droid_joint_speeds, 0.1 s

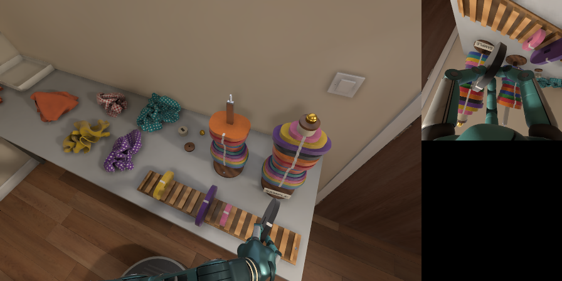R joints 64 21 110 3 -79 -122, 389 -426 1032, 69 -8 -72, 22 97 11, 15, tips 0 -20 151, 12 7 149, -12 7 150. Torso joints 732. Base. Camera 246 -358 1692, 53 22 -82, 30 -95 -6

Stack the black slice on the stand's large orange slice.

[-0.28, 0.05, 0.20, 0.02, -0.19, 0.83, 1.00, 0.000, 0.000, 0.000, 0.000, 0.000, 0.000, 0.000, 0.000, 0.000, 0.000, 0.000, 0.000, 0.00]
